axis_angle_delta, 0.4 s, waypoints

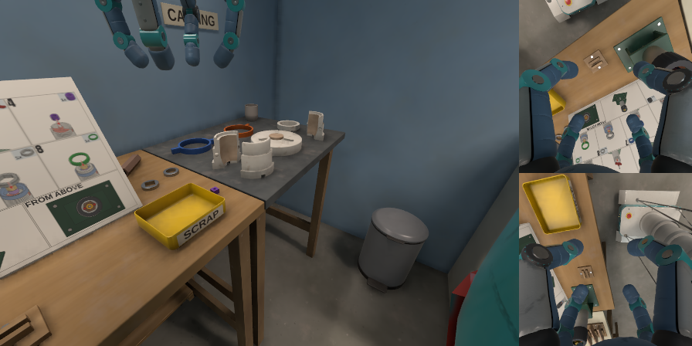R 361 -167 304, 0 1 -100, -72 69 1, 63, tips 0 -38 123, 38 0 123, 0 38 123, -38 0 123. L 397 111 277, 0 1 -100, -40 91 1, 76, tips 0 45 123, 44 0 123, 0 -45 124, -45 0 124. Base. Head -43 29. Camera 141 -64 301, 64 -60 -48, -68 -73 0

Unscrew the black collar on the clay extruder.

right position: 0.2 0.4 0.0; rotation: -0.64 0.59 0.49 0.2; gripper: 6.3; thumb: 0.0 0.0 0.0; index: 0.0 0.0 0.0; middle: 0.0 0.0 0.0; ring: 0.0 0.0 0.0
left position: 0.2 0.4 -0.1; rotation: -0.66 0.73 0.19 0.2; gripper: 7.6; thumb: 0.0 0.0 0.0; index: 0.1 0.0 0.0; middle: 0.0 0.0 0.0; ring: 0.0 0.0 0.0
base: 5.8 -0.3 10.5
head: 0.1 0.0
